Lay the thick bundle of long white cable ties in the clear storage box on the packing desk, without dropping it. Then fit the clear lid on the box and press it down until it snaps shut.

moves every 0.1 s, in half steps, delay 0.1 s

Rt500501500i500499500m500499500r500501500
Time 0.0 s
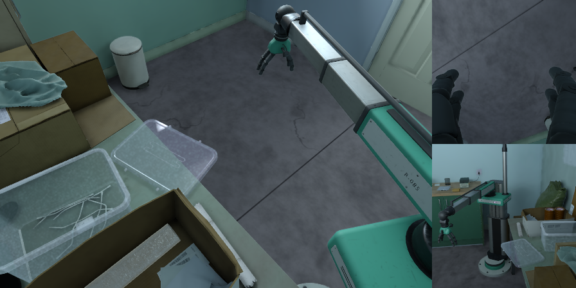C551 R572695527500600500402500480126t518426647i518574647m482574647r482426647e578633503

R495500485t500509500i500491500m500491500r500509500
R487500461499498499500t500512500i500488500m500488500r500512500
R477500430496494499500t500511500i500489500m500489500r500511500
R467500405494492497500t500508499i500490499m500490499r500510499
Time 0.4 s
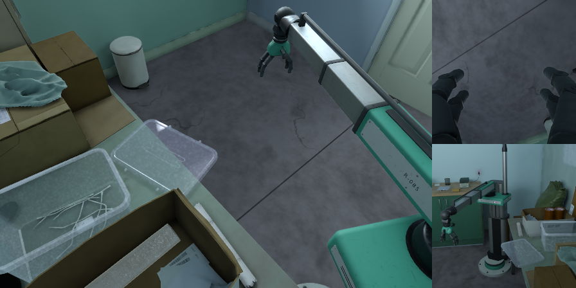C551 R569695519500600499402500478109t518438647i518562647m482562647r482438647e576633495

R462500390493492496500t500506500i500489500m500489500r500511500
R462498387493494496500t500505500i500489500m500489500r500511500
R462500387491492498500t500506500i500488500m500488500r500512500
R462498387491492498500t500507500i500489500m500489500r500511500
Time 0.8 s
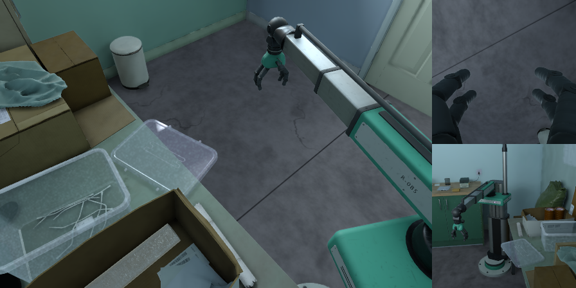C551 R561695494503600493404501472089t518445647i518550647m482550647r482450647e567633474

R461498389494492497500t500508500i500490500m500490500r500510500
R461498389494492497500t500508500i500495500m500495500r500505500
R464498388491492498500t500509500i500497500m500497500r500503500
R464498388491494498500t500498500i500498500m500498500r500502500
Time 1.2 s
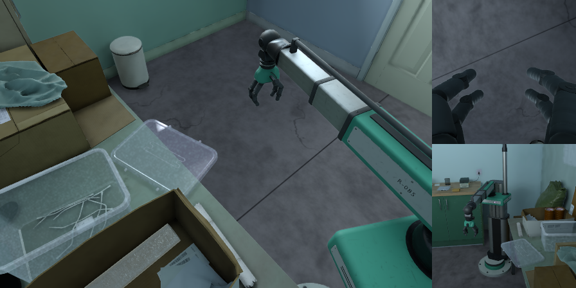C551 R552694468506599489406502466070t518455647i518541647m482541647r482459647e560633453

R464498388491494498500t500504500i500487499m500487499r500513499
R464498388491492498500t500504500i500499500m500499500r500501500
R464498388493492499500t500509500i500491499m500491499r500509499
R464498388493492499500t500503500i500506500m500506500r500494500
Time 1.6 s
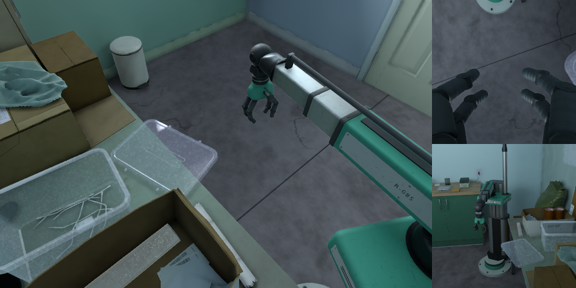C551 R544694443509598484408502461060t518460647i518535647m482535647r482465647e552633432

R462496387491492498500
R462496390493492496500
R464496388493492496500
R465496387491492498500
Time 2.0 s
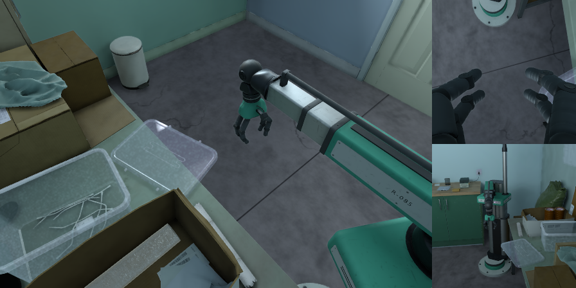C551 R536693418513597480411503455063t518460647i518540646m482540646r482460646e544633411

R464496388491492498500
R464496388491492498500
R464496388491492498500
R464496388491494498500
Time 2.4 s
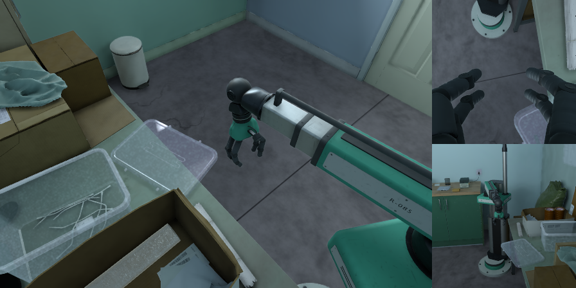C551 R528692392517595475414502449063t518460647i518540646m482540646r482460646e537633391

R464496388491494498500
R464494388491492498500
R467494397493492499500
R473494413493494499500
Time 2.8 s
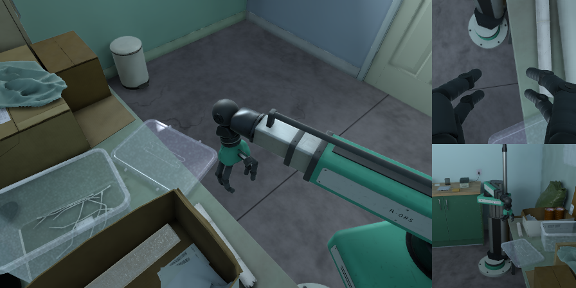C551 R520691368520594472417501444063t518460647i518540646m482540646r482460646e529634372

R479496434496496499500
R484498453496498499500
R492498471
hold
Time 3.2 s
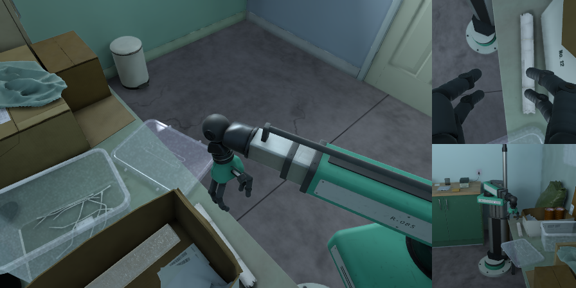C551 R517691356522593470418501442063t518460647i518540646m482540646r482460646e526634363

hold
R499500501
hold
hold
R500502500500498500500
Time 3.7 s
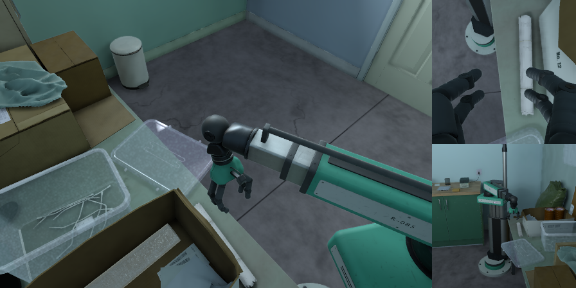C551 R517690356522593469418500443063t518460647i518540646m482540646r482460646e526633363

R500510500e500510500
R500522500e501522501
R500538500e503534500
R500550500e506542497
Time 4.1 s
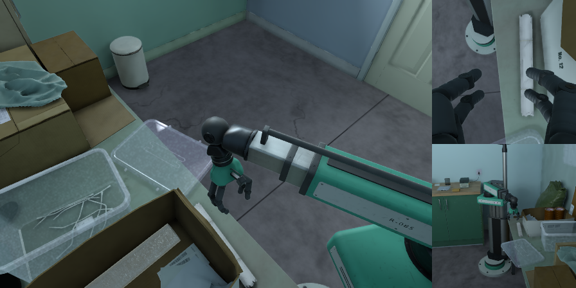C551 R517694356522593469419500442063t518460647i518540646m482540646r482460646e526638363

R500556500e507544495
R500554500e506542497
R500556500e504542498
R500554500e503542500
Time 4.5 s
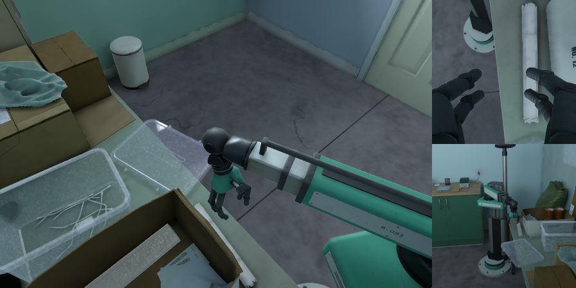C551 R517704356521593471419500442063t518460647i518540646m482540646r482460646e526648362

R500552500e503542500
R500552500e501542501
R500546500e500542503
R500534500e497536506
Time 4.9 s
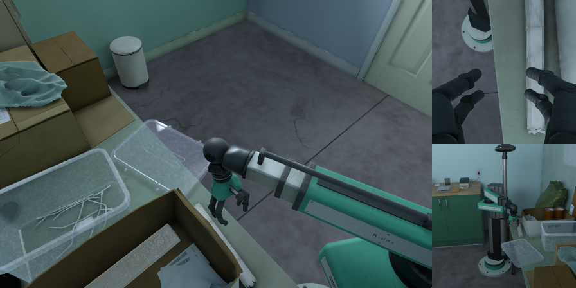C551 R517714356521593470419500442063t518460647i518540646m482540646r482460646e526658363

hold
R500502500
hold
hold
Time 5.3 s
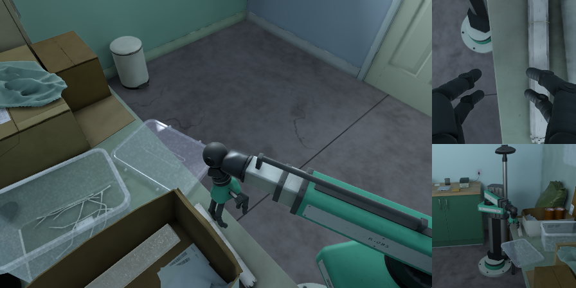C551 R517717356522593469419500442063t518460647i518540646m482540646r482460646e526660363

hold
R498504496503500503500t500492500i500508500m500508500r500492500
R498506490506500505500t500483500i500517500m500517500r500483500
R498508485509500505500t500483500i500517500m500517500r500483500
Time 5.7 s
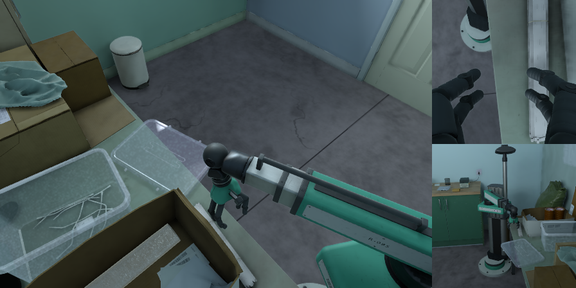C551 R517718355520594471419500442078t518453647i518546647m482546647r482454647e526660361

R496510480512500508500
R493510478513500509500
R493510478513502509500
R493508478512500511500
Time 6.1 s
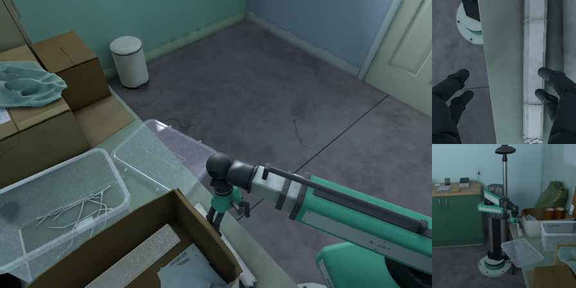C551 R515720351514597481418500442099t518442647i518558647m482558647r482442647e529660352

R495506479512500511500
R495506479513500509500
R493506480512500508500
R494504483512500508500
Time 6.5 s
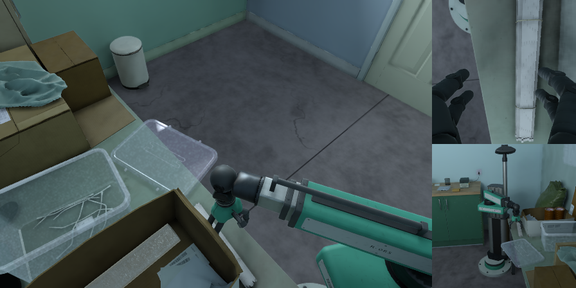C551 R514722346507599490418500442100t518442647i518558647m482558647r482442647e533660344

R497502486509500508500
R497500489506500505500
R497500492
R498500496501500501500
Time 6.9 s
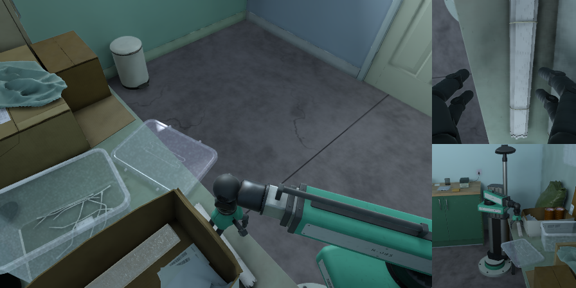C551 R513722344503600495418500442100t518442647i518558647m482558647r482442647e535660339

hold
hold
hold
R500506500
R500518500e500518500
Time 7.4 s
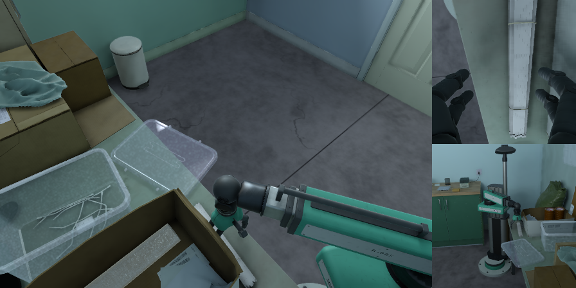C551 R513722344503600495418500442100t518442647i518558647m482558647r482442647e535661339

R500530500e500530500
R500532500e501532499
R500522500e501522499
hold
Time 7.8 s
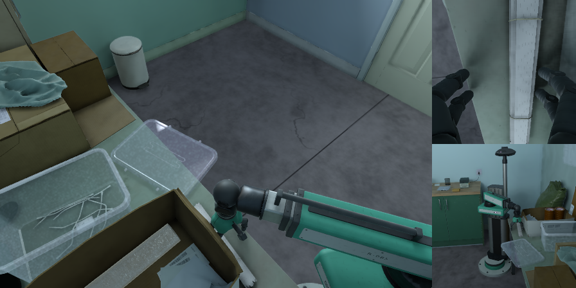C551 R513728344503600495418500442100t518442647i518558647m482558647r482442647e535667339

hold
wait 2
Rt500509500i500492500m500492500r500508500
Rt500513500i500488500m500488500r500512500
Ri500488500m500488500r500512500
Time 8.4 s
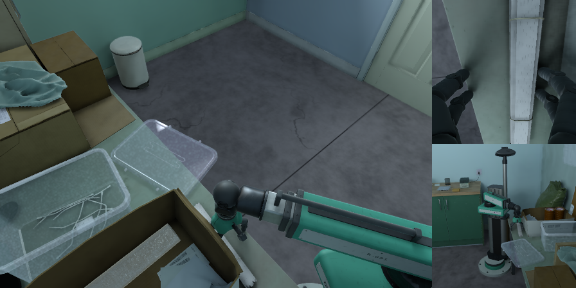C551 R513728344503600495418500442092t518446647i518554647m482555647r482445647e535667339

Ri500488500m500488500r500512500
Rt500503500i500488500m500488500r500512500
Rt500503500i500488500m500488500r500512500
Rt500506500i500488500m500488500r500512500
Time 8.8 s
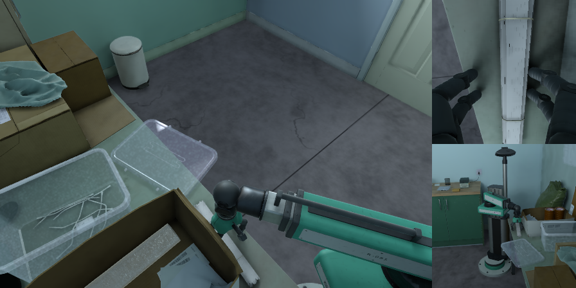C551 R513728344503600496418500442068t518455647i518540647m482540647r482459646e535667339

Rt500507500i500488500m500488500r500512500
Rt500511500i500488500m500488500r500512500
Rt500512500i500489500m500488500r500512500
Rt500512500i500495500m500495500r500505500
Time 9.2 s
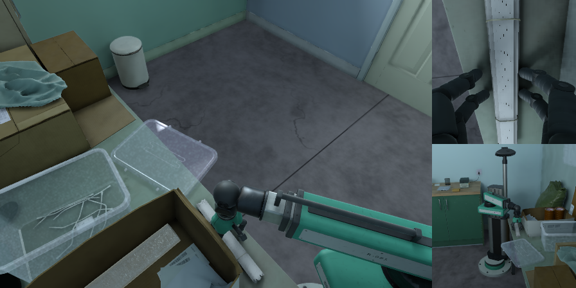C551 R513728344503600496418500442045t518465647i518526647m482528647r482472646e535667339

Rt500512500i500500499m500501500r500499500
Rt500504498i500491497m500491497r500510497
Rt500512495i500476491m500477492r500523492
Rt500520492i500464484m500464485r500534486
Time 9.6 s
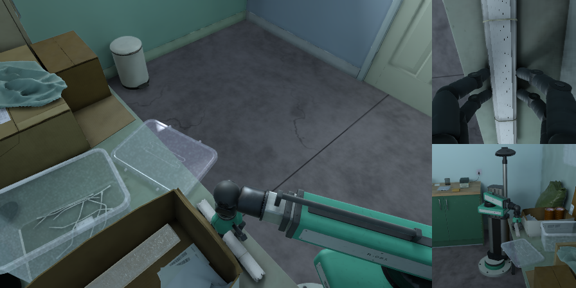C551 R513728344503600496419500442036t518473647i518525646m482526646r482474646e535667339

Rt500522492m500465485r500534486
Rm500467485r500535485
Ri500468485m500468486
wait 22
R506500505
R510500512
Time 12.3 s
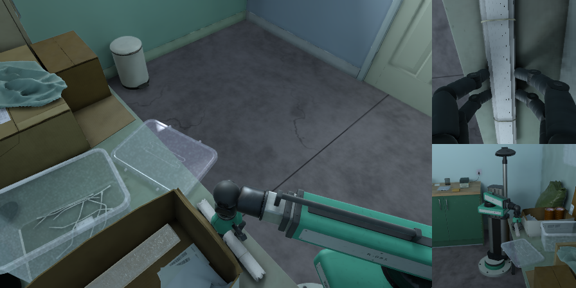C551 R513728344503600496418500442033t518473646i518522646m482524646r482474646e535667339

R513500515
R512500514
R509500508
hold
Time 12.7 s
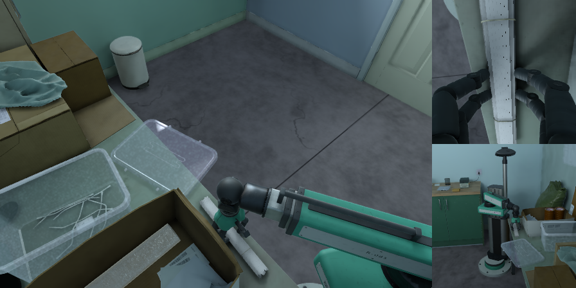C551 R515728347503600495418499442033t518473646i518522646m482524646r482474646e538667341

hold
hold
R500498500
R500490500e499490499
R500480500e499480499
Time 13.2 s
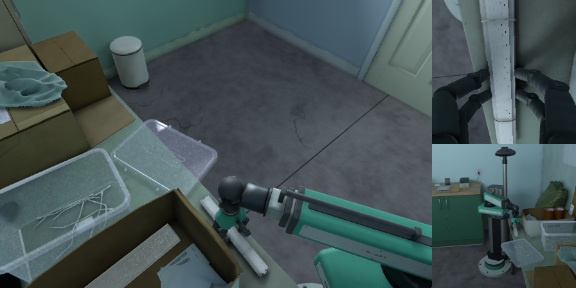C551 R516727347503600496418500442033t518473646i518522646m482524646r482474646e538666341

R500468500e499468499
R500458500e499460499
R500450500e499456501
R500442500e499456501
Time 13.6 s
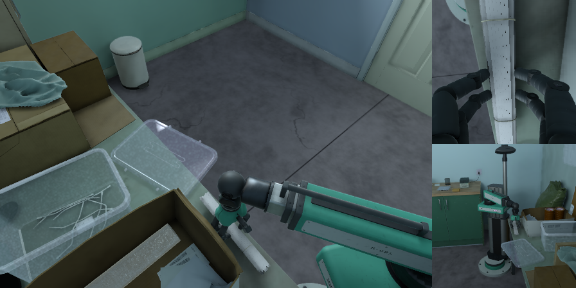C551 R516719347503600495418500442033t518473646i518522646m482524646r482474646e538657341

R500442500e497456500
R500446500e499458499
R500444500e499458499
R500444500e500458500
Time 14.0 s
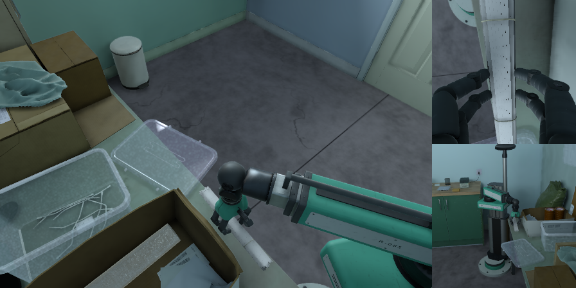C551 R516709347503600495418500442033t518473646i518522646m482524646r482474646e537647341

R500446500e500458500
R500442500e500458500
R500444500e500458500
R500444500e500458500
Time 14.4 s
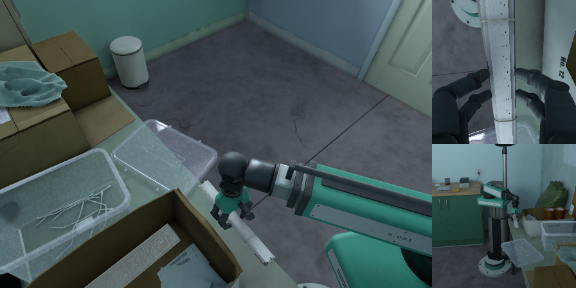C551 R516699347503600495418500442033t518473646i518522646m482524646r482474646e537637341

R500444500e500458500
R500444500e500458500
R500442500e500458500
R500444500e500458500
